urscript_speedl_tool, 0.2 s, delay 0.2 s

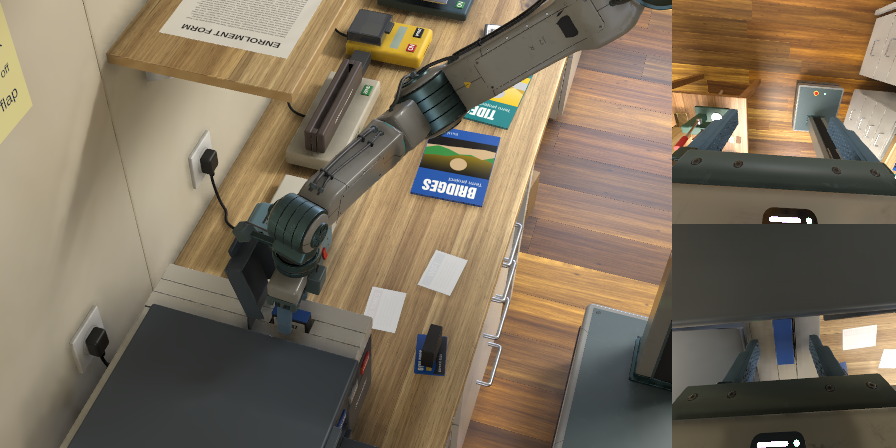R -93 1271 986, -8 100 3, 33 0 94, 60. L 918 912 715, 0 100 0, -94 0 33, 110. Camera 1493, -1 74 68, 100 2 0

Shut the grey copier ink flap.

speedl(in_tool([0.049, 0.004, -0.132, -0.01, 0.14, 0.00]), a=5) # right
rq_move(23) # right
speedl(in_tool([0.000, 0.000, 0.000, 0.00, 0.00, 0.00]), a=5) # left
rq_move(0) # left
